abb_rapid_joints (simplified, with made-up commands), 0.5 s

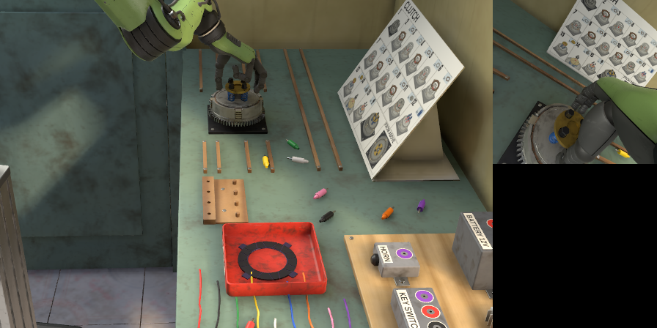R joints -3 37 87 -81 88, 391 -504 94, 1 0 -100, 10 -99 0, 73, tips 15 3 125, 23 91 126, 7 91 126, -10 41 63. Torso joints 918. Base. Camera -1115 -662 814, 85 7 -53, 11 -99 3
MoveAbsJ [-3.1,37.1,87.0,-80.7,87.6], v10, fine, tool0;
g_MoveTo 72.8;
Set_thumb [15.5,2.8,124.8];
Set_index [23.3,90.6,125.9];
Set_middle [6.6,90.6,125.8];
Set_ring [-10.1,40.7,62.6];
Set_torso [918.3];
Set_base [0.0,0.0,0.0];

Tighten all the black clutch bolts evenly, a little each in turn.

MoveAbsJ [-3.4,37.5,88.2,-81.7,87.8], v10, fine, tool0;
g_MoveTo 74.5;
Set_thumb [15.5,1.9,124.7];
Set_index [23.3,91.2,125.9];
Set_middle [6.6,91.5,125.7];
Set_ring [-10.1,40.2,65.0];
